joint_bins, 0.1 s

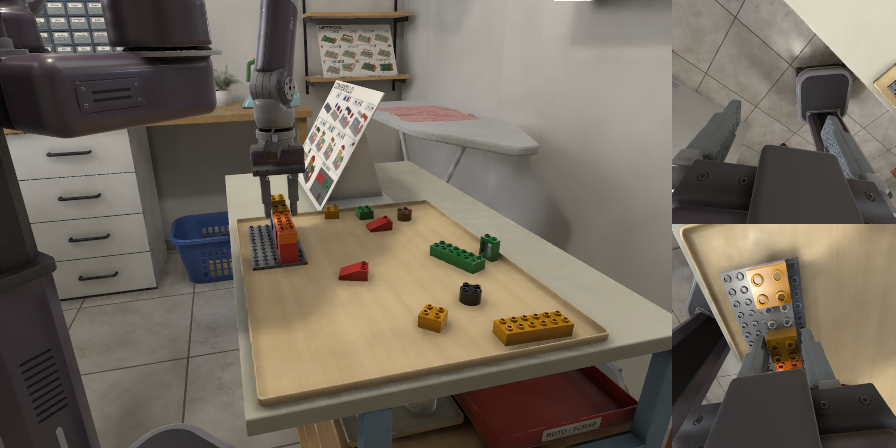R joints -7 49 29 119 0 -17 -37, 296 -158 72, 0 0 -100, 70 -71 0, 39. L joints 12 12 27 102 0 40 -28, 411 263 312, -1 0 -100, -27 -96 0, 94. Torso joints 820. Base. Camera -341 -677 362, 79 49 -37, 52 -85 -2

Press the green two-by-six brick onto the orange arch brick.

129 118 126 135 128 133 125 105 128 128 128 128 128 128 128 255 128 128 128 128
